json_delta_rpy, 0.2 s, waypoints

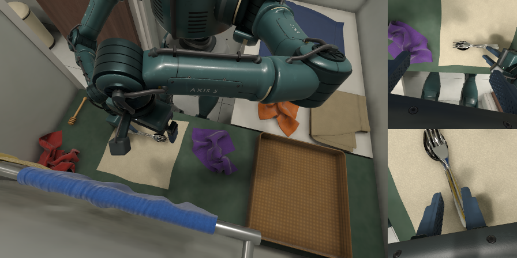R 418 -57 852, 4 36 -93, 100 0 5, 26. L 472 93 1127, 0 0 -100, 0 -100 0, 110. Base. Camera 577 235 1530, -34 -11 -93, -41 91 5

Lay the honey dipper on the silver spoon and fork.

{"right": {"position": {"x": 0.3, "y": -19.9, "z": 5.0}, "rotation": {"roll": -0.6, "pitch": -2.0, "yaw": -7.5}}, "left": {"position": {"x": 0.0, "y": -0.1, "z": 0.0}}, "base": {"forward": -0.2, "left": -0.1, "turn_left": 0.0}}
